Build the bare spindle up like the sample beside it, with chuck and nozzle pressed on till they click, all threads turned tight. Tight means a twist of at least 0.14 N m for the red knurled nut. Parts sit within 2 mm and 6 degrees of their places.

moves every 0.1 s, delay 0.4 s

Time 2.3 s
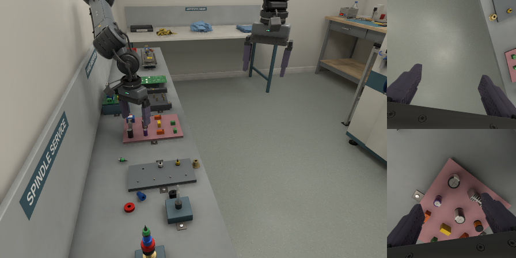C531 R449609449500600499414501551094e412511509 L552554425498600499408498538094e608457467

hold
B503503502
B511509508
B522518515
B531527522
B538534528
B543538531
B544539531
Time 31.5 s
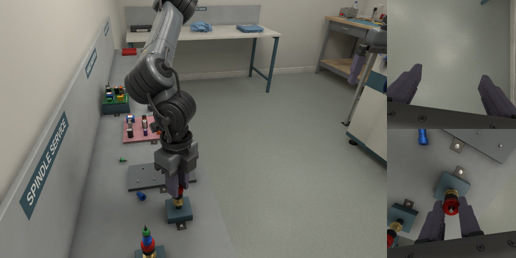C531 R493606360500600500565500576026e489510430 L618553404498600499402498520094e665457456

R500500501501554500510
R500500501500533500500
R500500501500511500500
hold
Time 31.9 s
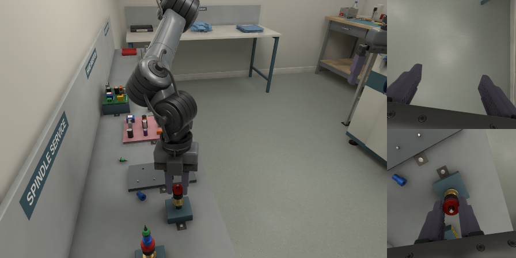C531 R493606360500600499600500496026e491514433 L618553404498600499402498520094e665457456

R501500499500496500500
R501500499500475500500
R500500499500452500500
R500500500500443500500
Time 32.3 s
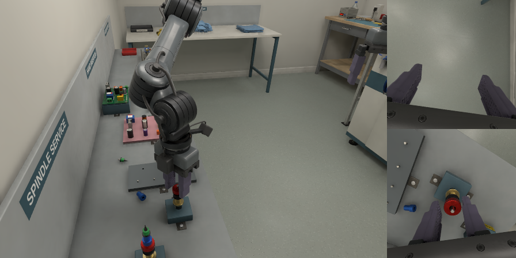C531 R493606360500600500578500437036e493517436 L618554404498600499402498520094e665457456

R500500500500442500500
R500500501500442500500
R500499500500441500500
R500500500500441500500
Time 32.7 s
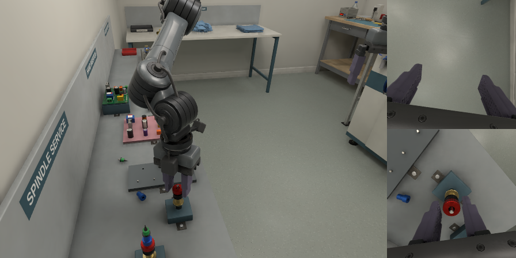C531 R493607360499600500596501471036e492515434 L618554404498600499402498520094e665457456

R500500499500442500500
R500500500501442500500
R500499500500442500500
R500499500500442500500
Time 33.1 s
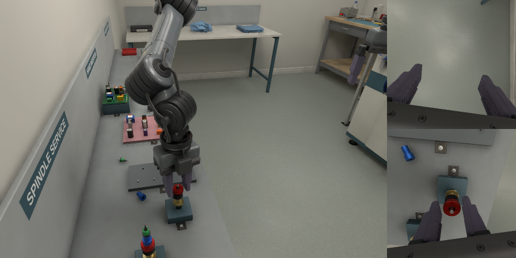C531 R493607360500600499582501557036e489510431 L618554404498600499402498520094e665457456

R500500500500441500500
R500500499500441500500
R500500500500442500500
R500500500500442500500
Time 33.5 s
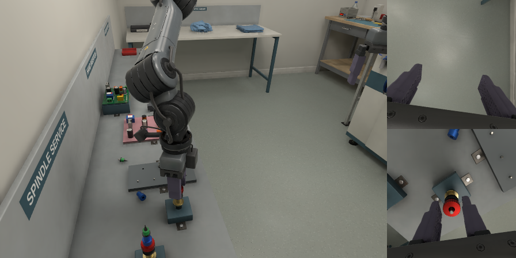C531 R493606360500600499507500600036e488506428 L618554404498600499402498520094e665457456

R500500500500442500500
R500500500500441500500
R501500500500441500500
R500500500500442500500
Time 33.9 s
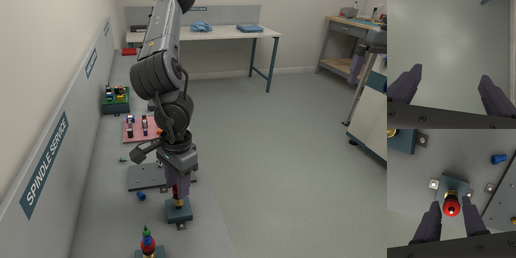C531 R493607360500600500427500568036e488502425 L618554404498600499402498520094e665457456

R500500500500442500500
R500500500500441500500
R500500500500445500485
R500500500500459500500
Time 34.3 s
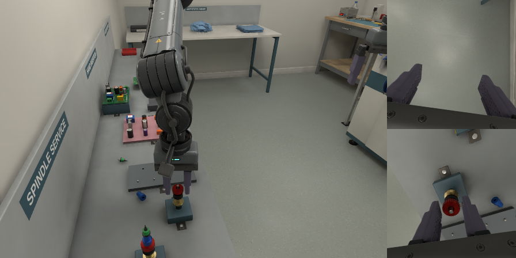C531 R493607360500600500401500484036e488499423 L618554404498600499402498520094e665457456

R500499500500475500500
R500500500500489500500
R500500500500497500500
hold
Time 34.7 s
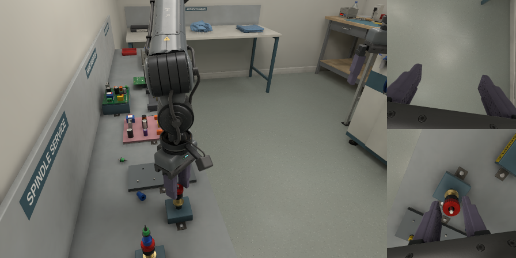C531 R493607360500600500441500420036e487496421 L618554404498600499402498520094e665457456

R500500500500500500493
R500500500500500500504
hold
hold
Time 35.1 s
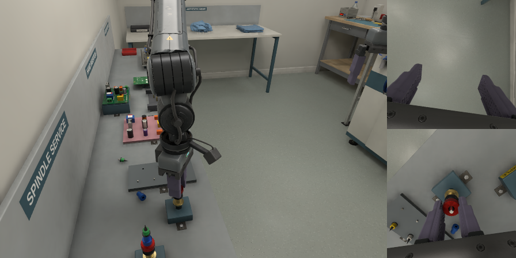C531 R493607360500600500470500405026e487495420 L618554404498600499402498520094e665457456

R500500500500525500500e501506504
R500500500500550500500
R500500500500558500500
R500500500500558500500
R500500500500558500500
R500500500500559500500
R500500500500559500500
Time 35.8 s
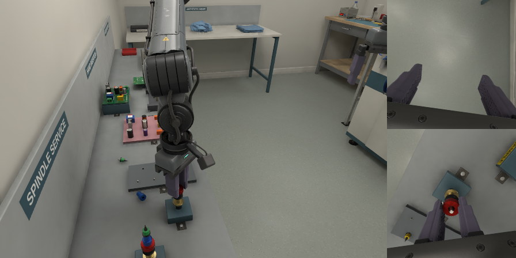C531 R493607360500600500437500422026e488497421 L618553404498600499402498520094e665457456

R500500500500558500500
R500500500500558500500
R499500500500559500500
R499500500500559500500
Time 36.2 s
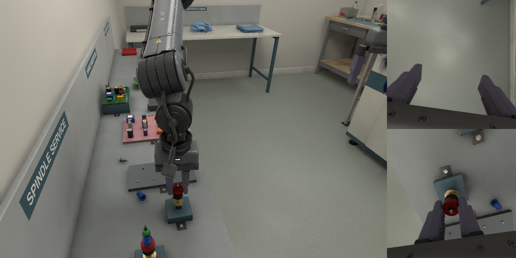C531 R493607360500600500400500501026e488500423 L618554404498600499402498520094e665457456

R499500500500558500500
R499500500500558500500
R499500500500558500500
R499500500500559500500
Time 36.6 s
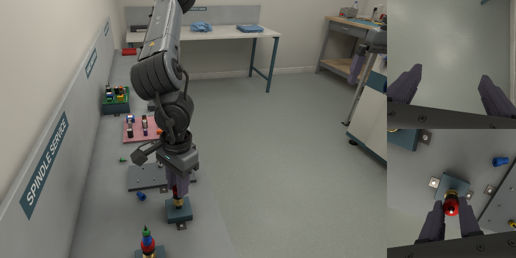C531 R493607360501600500438500579026e488503425 L618554404498600499402498520094e665457456

R499500500500559500500e504511507
R499500500500558500500
R499500500500558500500
R499499500500558500500
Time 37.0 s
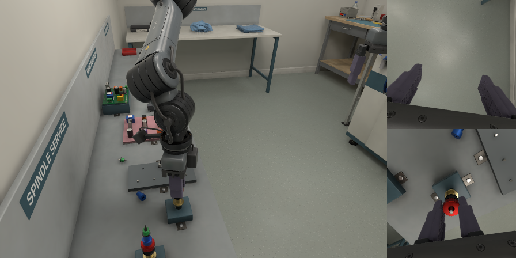C531 R493607360500600499512501599026e488507428 L618554404498600499402498520094e665457456

R499499500500558500500
R499499500500559500500
R500499500500555500511
R499499500500533500500
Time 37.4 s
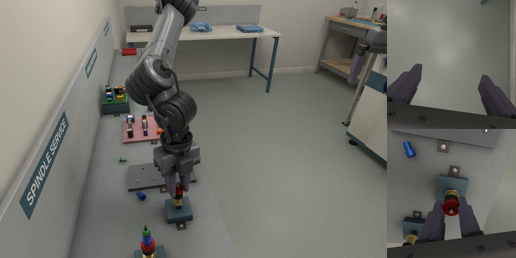C531 R493607360500600499585501553026e490511431 L618553404498600499402498520094e665457456

R499499500500511500500
R500500500
R502501500500496500500
R501500500500475500500
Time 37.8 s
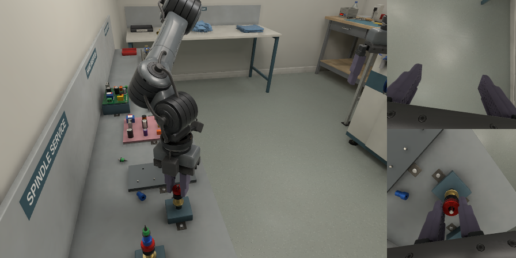C531 R493607360499600500591501458026e493516434 L618553404498600499402498520094e665457456

R500499499500454500500
R500499499500445500500
R501500500500443499500
R500500501501443500500
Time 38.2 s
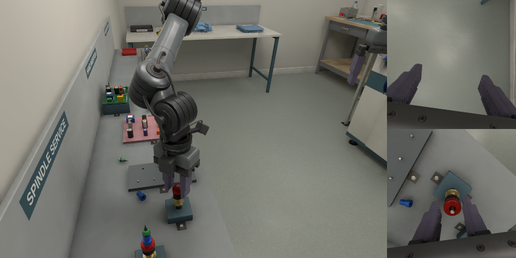C531 R493607360499600500587501451037e493516435 L618554404498600499402498520094e665457456

R499500500500443500500
R500500500500443500500
R500500501500443500500
R501500500500443500500
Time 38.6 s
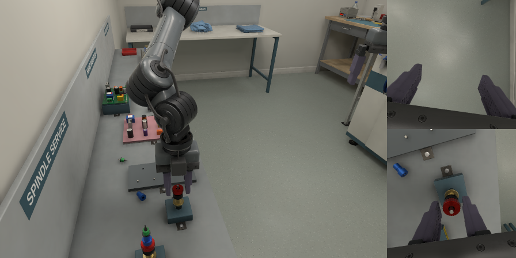C531 R493607360500600499596500526037e490512432 L618554404498600499402498520094e665457456

R500500499500444500500
R500500499500444500500
R500499500500443500500
R500499500500443500500
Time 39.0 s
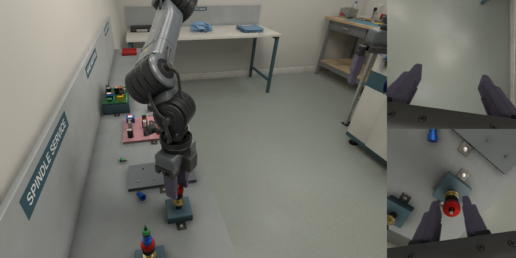C531 R493607360500600500541500591037e489508429 L618554404498600499402498520094e665457456

R500500500500444500500
R500500500500443500500
R500500500500443500500
R500500500500443500500
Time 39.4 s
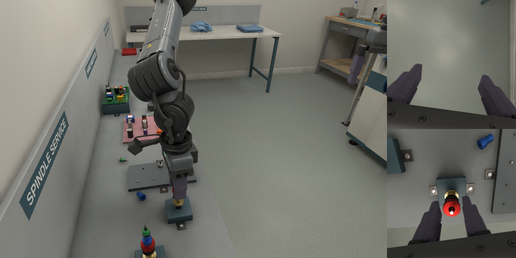C531 R493607360500600500457500590037e488504426 L618554404498600499402498520094e665457456

R501500500500443500500
R500500500500444500500
R499500500500444500500
R500500500500443500500
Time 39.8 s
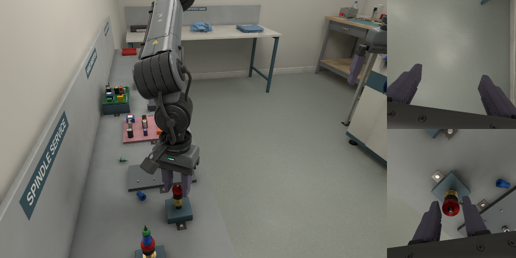C531 R493607360500600500406500535037e488501423 L618554404498600499402498520094e665457456

R501500500500446500485
R500500500500460500500
R499500500500476500500
R500500500500489500500
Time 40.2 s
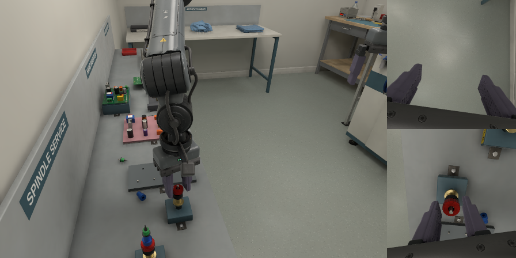C531 R493607360500600500419500442037e488497421 L618554404498600499402498520094e665457456

hold
Re499503502
hold
R500499500500500500493
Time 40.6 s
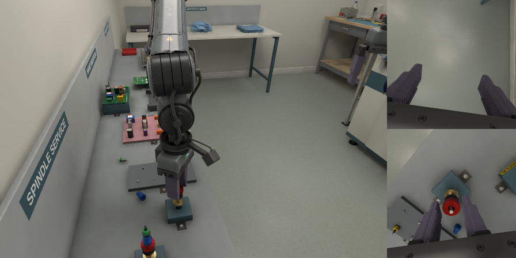C531 R493607360500600500467500406031e488495420 L618554404498600499402498520094e665457456

R500499500500500500504
hold
hold
R501499500500525500500
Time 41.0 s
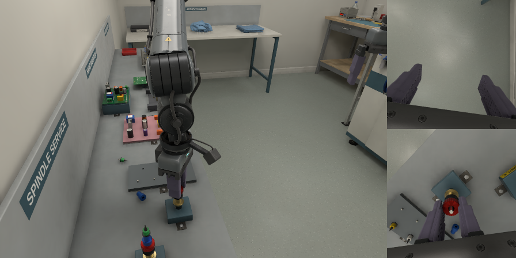C531 R493607360500600500470500405026e488496420 L618554404498600499402498520094e665457456

R501499500500550500500
R501499500500558499500
R500500499500558499500
R500500499500558500500
R500500499500559500500
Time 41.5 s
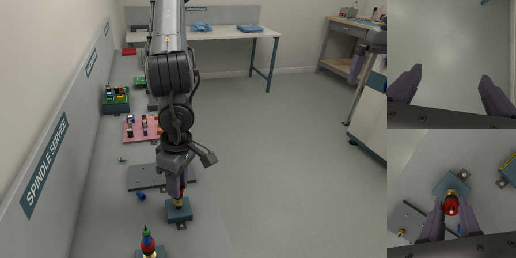C531 R493607360499600500446500416026e488496421 L618554404498600499402498520094e665457456

R500500499500559500500
R500500499500558500500
R500500499500559500500
R499500499500559501500
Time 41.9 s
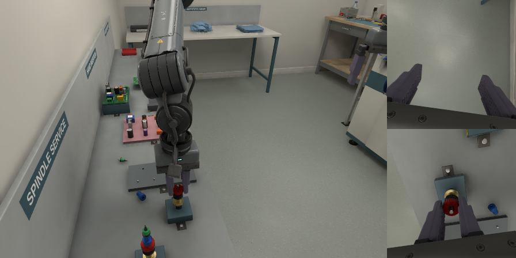C531 R493607360500600501402500478026e488499422 L618554404498600499402498520094e665457456

R499500499500558501500
R499500500500558500500
R499499500500559500500
R499499500500559501500
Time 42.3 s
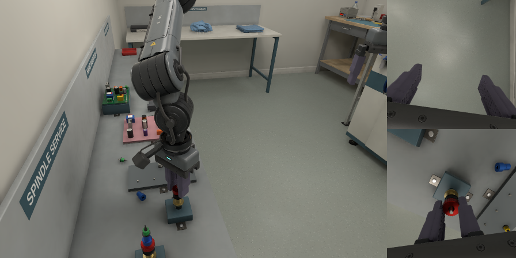C531 R493607360501600500430500571026e488502424 L618554404498600499402498520094e665457456

R499499500500559500500e503511508
R499500500500558500500
R499500500500558500500
R499500500500558500500
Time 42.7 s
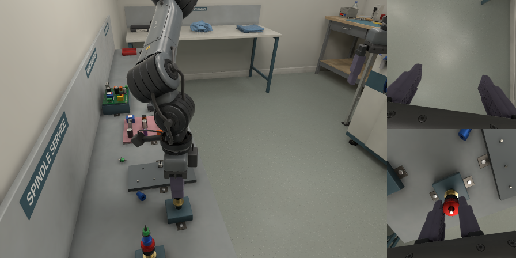C531 R493607360500600500512500599026e489506427 L618554404498600499402498520094e665457456

R499500500500558500500
R499500500500558500500
R499499500500559500500
R499499500500555500511
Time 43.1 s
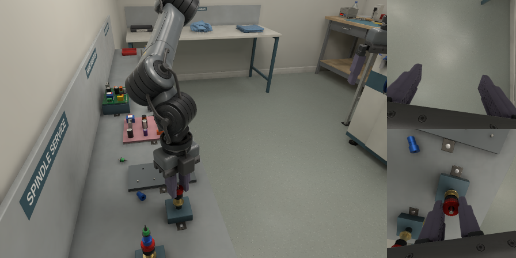C531 R493607360500600500579500562026e490510430 L618553404498600499402498520094e665457456

R499500500500533500500
R500499500500511500500
hold
R501500500500495500500
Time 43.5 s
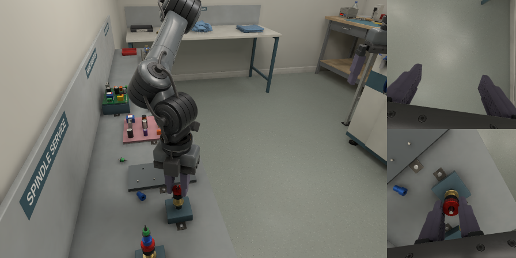C531 R493607360500600500594500467026e492514433 L618554404498600499402498520094e665457456

R501501500500475500500
R500500500500454500500
R500499499500445500500
R500500500500444500500
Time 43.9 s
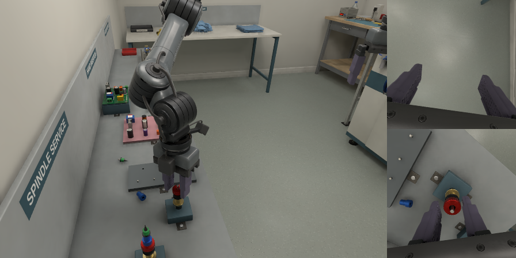C531 R493607360500600500586500450037e493516435 L618554404498600499402498520094e665457456

R500500500500443500500
R500500501500443500500
R500500500500443500500
R500500500501444500500
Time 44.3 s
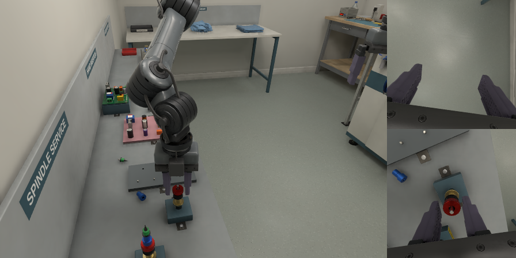C531 R493607360500600500600501505037e491513432 L618554404498600499402498520094e665457456

R500500500501444500500
R500499500500443500500
R500500500500443500500
R501500500500444500500
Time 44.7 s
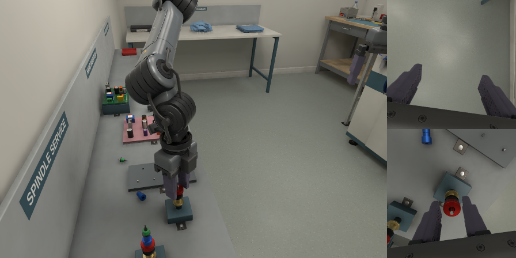C531 R493607360500600499551500586037e489509429 L618554404498600499402498520094e665457456

R500499500500443500500
R499500500500443500500
R500500500500443500500
R501500500500443500500
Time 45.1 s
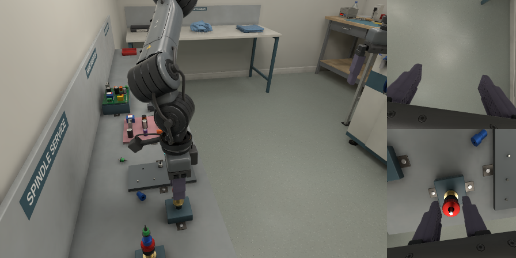C531 R493607360500600500468500595037e489505426 L618554404498600499402498520094e665457456

R500500500500443500500
R501500499500444499500
R500500500500444500500
R499500500500443500500
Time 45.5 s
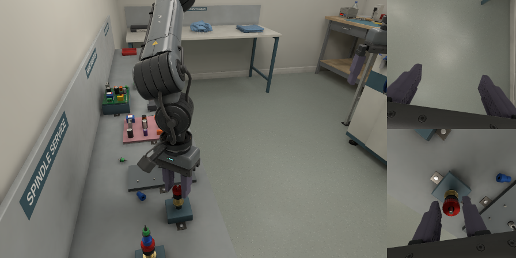C531 R493607360500600500407500536037e488502424 L618554404498600499402498520094e665457456

R499500500500443500500
R500499500500446500485
R501500501500460500500
R500500500500476500500
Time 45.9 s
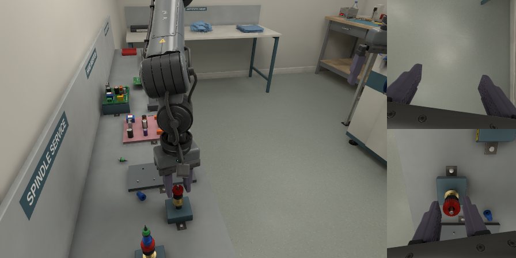C531 R493607360500600500408500461037e488498422 L618554404498600499402498520094e665457456

R500500500500489500500
hold
hold
hold
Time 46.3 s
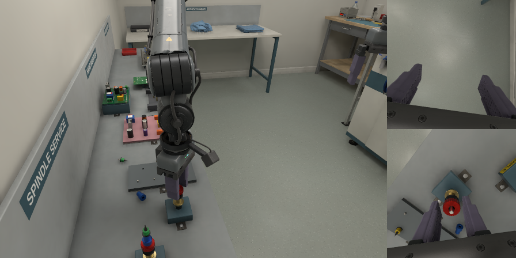C531 R493607360500600500464500407037e488495420 L618554404498600499402498520094e665457456

R500500500500500500493
R500500500500500500504
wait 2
R500500500500525500500
R500500500500550500500
R500500500500558500500
R500500500500558500500e501510506
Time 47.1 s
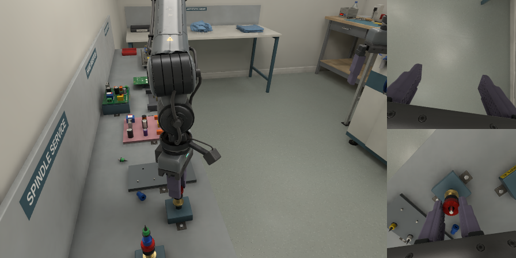C531 R493607360500600500470500405026e488495420 L618554404498600499402498520094e665457456

R500500500500558500500
R500500499500559500500
R500500499500559500500
R500500499500558500500
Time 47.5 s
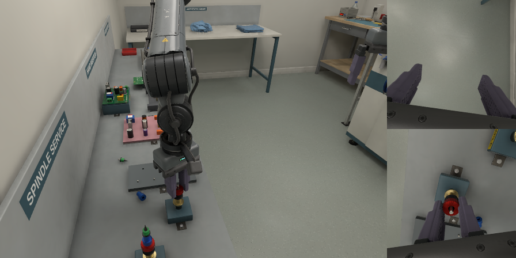C531 R493607360500600500415500447026e488497421 L618554404498600499402498520094e665457456

R500500499499558500500
R499500499499559500500
R499500499500559500500
R499500499500558500500
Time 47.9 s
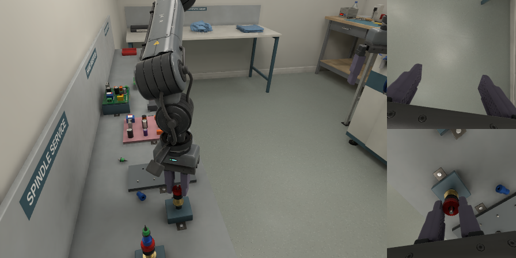C531 R493607360500600500406500534026e489501423 L618554404498600499402498520094e665457456

R499500499500558500500
R499500500500559500500
R499500500499559500500
R499500500500558500500
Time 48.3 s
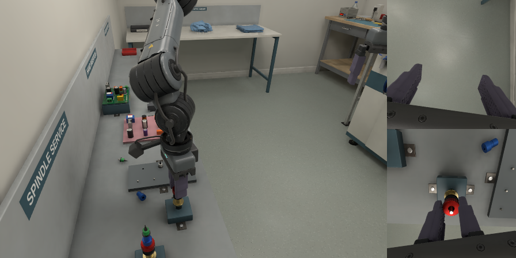C531 R493607360500600500468500595026e489504426 L618554404498600499402498520094e665457456

R499500500500558500500
R499500500500558500500
R499500500500558500500e505512509
R499500500500559500500
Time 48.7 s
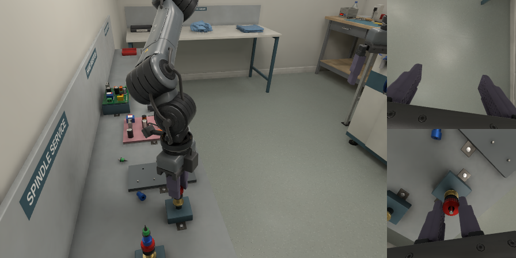C531 R493607360500600500554500584026e489507428 L618553404498600499402498520094e665457456

R499500500500559500500
R499500501500554500510
R500500501500533500500
R500500501500511500500
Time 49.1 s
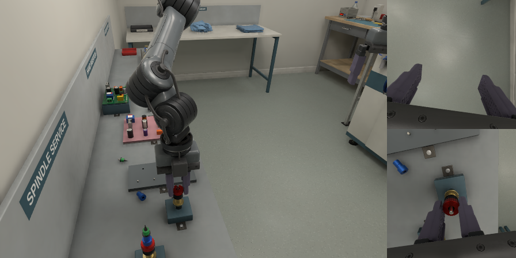C531 R493607360500600500598500522026e491512431 L618553404498600499402498520094e665457456

hold
hold
hold
R501500499500496500500
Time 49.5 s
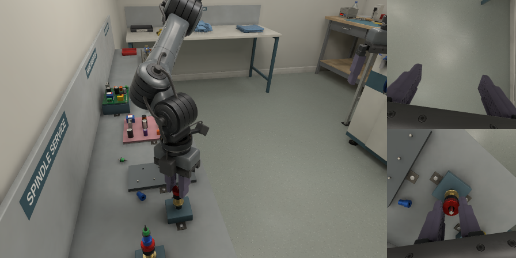C531 R493607360500600500587500450026e493516435 L618553404498600499402498520094e665457456

R500500499500476500500
R500500499500454500500
R500499500500445500500
R500500501500443500500
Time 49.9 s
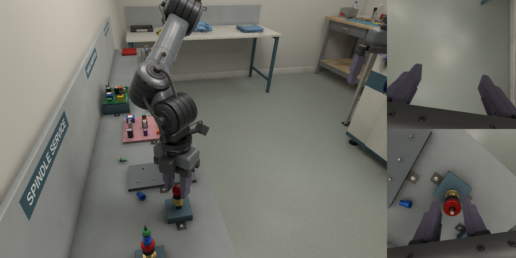C531 R493607360500600500586500449036e493516435 L618554404498600499402498520094e665457456

R500500500500443500500
R500500500500443500500
R500500500500443500500
R500500500500444500500
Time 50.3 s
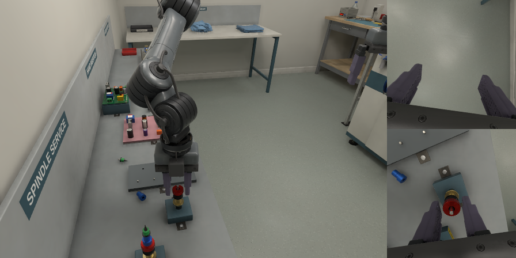C531 R493607360500600500599500515036e491513432 L618554404498600499402498520094e665457456

R501499500500444500500
R500499500500443500500
R500500500500443500500
R500500500500444500500
